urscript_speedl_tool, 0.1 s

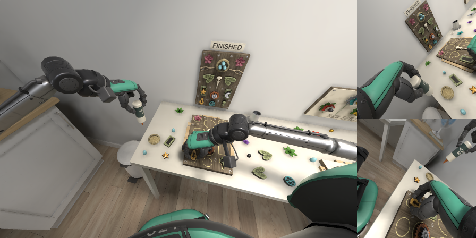R 69 453 230, 0 100 -2, -97 0 26, 21, tips 15 28 125, 24 63 126, 6 65 125, -10 41 61, -22 40 56. L -150 292 344, 10 98 15, -54 18 -82, 28, tips 15 -25 124, 24 -68 125, 6 -68 125, -10 -43 56, -22 -42 51. Base. Head -12 42. Camera 498, 1 72 69, 100 -1 0

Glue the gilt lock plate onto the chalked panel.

speedl(in_tool([-0.003, 0.001, 0.030, 0.00, 0.00, 0.00]), a=5) # right
rq_move(237) # right
set_thumb([0.000, 0.000, 0.000]) # right
set_index([0.000, 0.000, 0.000]) # right
set_middle([0.001, 0.005, 0.009]) # right
set_ring([0.003, -0.004, 0.010]) # right
set_little([0.007, -0.010, 0.010]) # right
speedl(in_tool([0.000, 0.000, 0.000, 0.00, 0.00, 0.00]), a=5) # left
rq_move(221) # left
set_thumb([0.000, 0.000, 0.000]) # left
set_index([0.000, 0.000, 0.000]) # left
set_middle([0.000, 0.000, 0.000]) # left
set_ring([0.000, 0.000, 0.000]) # left
set_little([0.000, 0.000, 0.000]) # left
set_base([0.000, 0.000, 0.00])
set_head([0.00, 0.00])
